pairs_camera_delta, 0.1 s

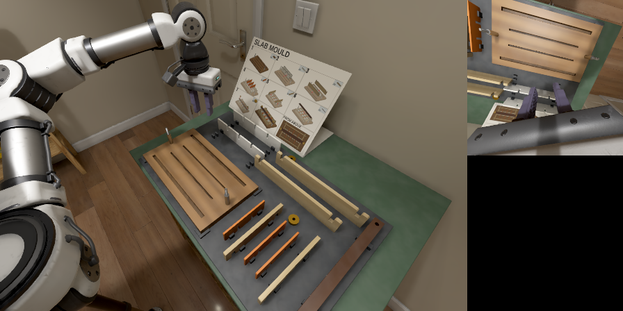R -88 -134 630, 4 67 74, -91 -28 30, 32. Base. Camera 596, -4 -67 -74

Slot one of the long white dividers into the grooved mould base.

position x=+26 y=-6 z=+21 rotation rx=+0.1 ry=-6.8 rz=-8.0 grip=-10
